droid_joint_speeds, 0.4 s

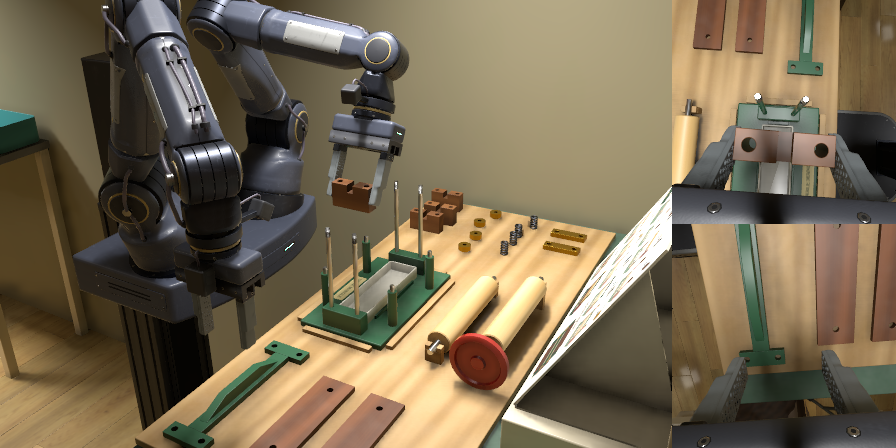R joints -26 25 -61 97 5 59 57, 416 -396 169, 0 0 -100, 100 0 0, 61. L joints -78 60 -83 91 67 86 79, 424 -78 248, -2 -45 -89, -100 3 1, 70. Torso joints 552. Base. Camera 995 -989 691, -50 76 -42, 84 54 -5

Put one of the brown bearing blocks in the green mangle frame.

[-0.01, 0.00, 0.00, 0.00, 0.00, 0.00, 0.00, 0.45, -0.02, 0.15, 0.12, -0.17, 0.13, -0.09, 0.25, 0.49, -0.002, 0.000, 0.000, 0.000]
